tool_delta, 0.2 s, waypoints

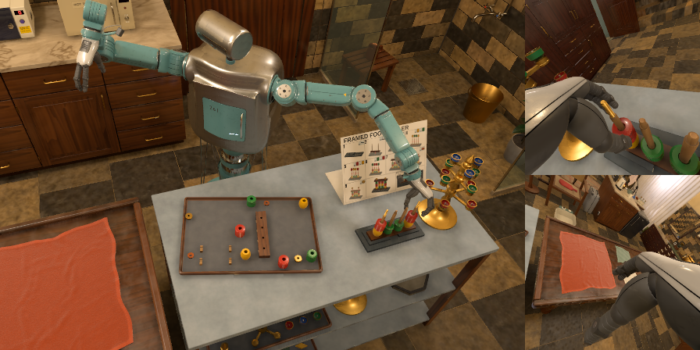R -526 966 1265, 0 100 0, -35 0 -94, 96, tips 15 -12 123, 21 106 124, 4 106 125. L 696 1344 1041, -11 95 -29, -93 0 37, 52, tips 15 -12 124, 24 -80 126, 6 -80 125. Base. Camera 2281, 5 75 66, 100 -7 0

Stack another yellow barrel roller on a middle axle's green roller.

R500499500 L521504452500500500506t500503500i500497500m500497500 B500500500
